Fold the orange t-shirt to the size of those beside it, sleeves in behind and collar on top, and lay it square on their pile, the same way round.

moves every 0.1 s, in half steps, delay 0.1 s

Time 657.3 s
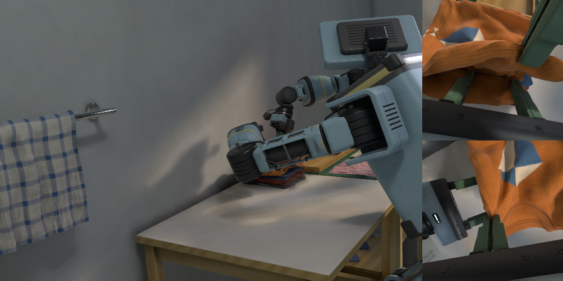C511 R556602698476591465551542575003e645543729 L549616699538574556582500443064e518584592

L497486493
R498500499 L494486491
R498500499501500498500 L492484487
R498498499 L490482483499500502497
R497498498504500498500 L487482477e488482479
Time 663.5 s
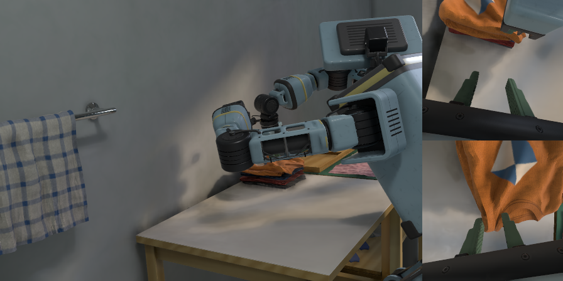C511 R552607691511598517556480581031e617533704 L531601667529586541582500443047e510570568

R500486500496500502500
R500486500496498502500
R504486505492490504500 L502500501498494499500
R506486509490480508505 L502498501495488497500
R511484520488472511500 L505496503493486495500
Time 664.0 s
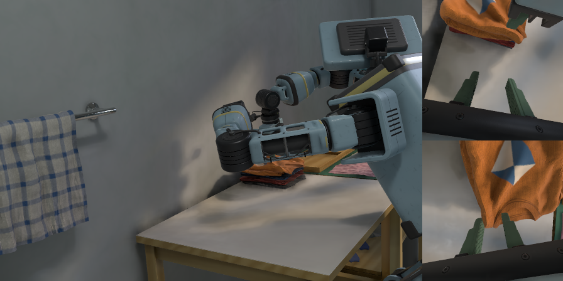C511 R553603692507599512550487586032e621531708 L531601667528587541585498447047e510570568

R518482530486470510507e550492544 L507494507493486495500
R524482539486468510500 L509492508493484495500
R527482545486468510503 L510492510492484494500
R531486550485466511500 L511492512492484494500
R533486554483466510503 L511490515492484494500
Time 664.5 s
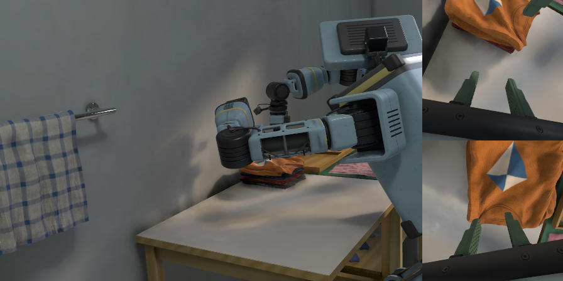C511 R558599701496600500526501597041e633531718 L533599669527588539590491458047e510569571

R534490553484466509500e562516540 L514488515492484494500
R533492551485466511500 L514490515492482494500
R529496549488466514500 L515492517493478495500
R528500548491466516505 L517494521493476495500
R528502548492466519500 L522494527493476495500
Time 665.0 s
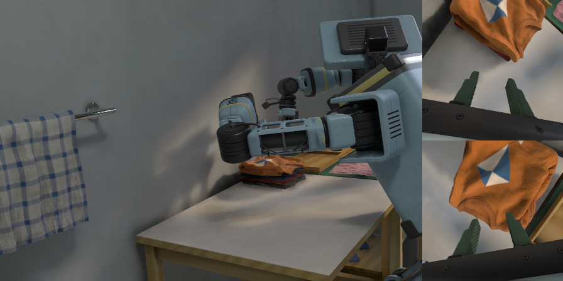C511 R567597716487598483490515598049e652539730 L537596674524590538596483478047e511566579

R529504549492468519500 L525494531493474495500
R529506549492468519500 L528494534493474495500e509482540
R528506548492466519504e546524514 L530494538492474497500
R526506547494466520500 L531494540492474497500
R524506543494468520500 L531494540494474498500
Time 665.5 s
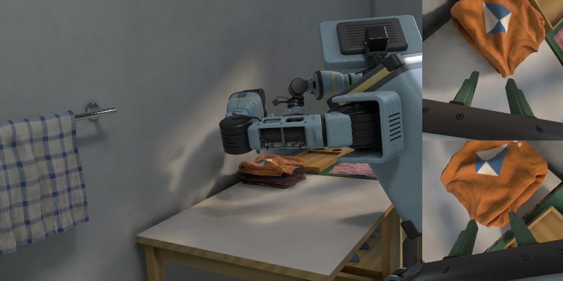C511 R574598728478593472461518590053e662545735 L544595682519591537598480501047e513563588

R520508535492468519500 L529498539494474498500
R517508529492470519503 L531498540494472498500
R514510522496476517500 L529500542494472498500
R512512521499480516500 L531502540493474500500
R510514517500482514500 L531504540492474502500
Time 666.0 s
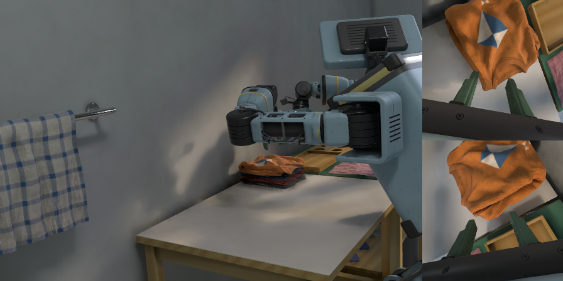C511 R579600736471587460436514576056e669552737 L552594693511593535594479527047e519560601

R509516516498484513500 L529504542492474502500
R509518516498486513500 L529504542492474502500
R510516514498486513503 L529506539492474502500e541482553
R508516510498484513500 L527506538492474502500
R504514508498484513500 L524504536492474502500
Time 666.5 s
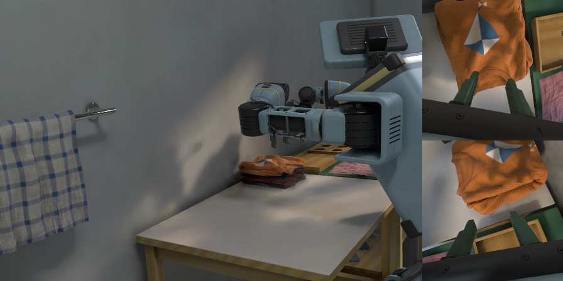C511 R582605740467582453423505564059e672559738 L561596705501596528583484553047e531555619

R503512507498486513500 L522506532492476502500
R503510507499490512500 L520504528494478501500
R503508502498494506500 L517504524497482501500
R502506501 L517504521500488500503
R500506500 L514506519500490500500
